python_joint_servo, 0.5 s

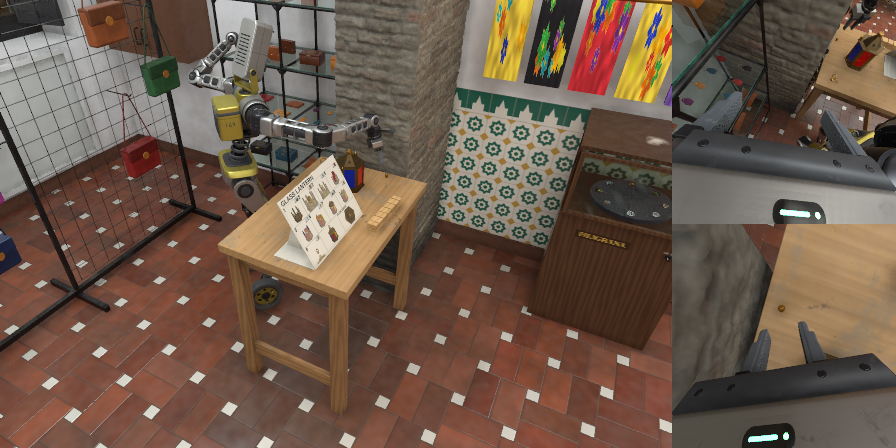R joints 85 47 -88 71 -103 75 43, 594 -338 112, 27 -7 -96, -29 -96 -2, 40. L joints 94 132 -39 131 -35 81 -21, 205 335 406, 66 -41 -63, -58 -81 -9, 110. Torso joints 427. Base. Camera -317 -2187 1223, 28 76 -59, 94 -35 -1
right.servo_j([1.490, 0.817, -1.530, 1.245, -1.797, 1.313, 0.756])
right.gripper.move(0.040)
left.servo_j([1.646, 2.311, -0.676, 2.286, -0.605, 1.420, -0.367])
left.gripper.move(0.110)
torso.move(0.427)
base.move(0.000, 0.000, 0.000)

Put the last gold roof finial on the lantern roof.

right.servo_j([1.427, 0.787, -1.503, 1.106, -1.735, 1.169, 0.281])
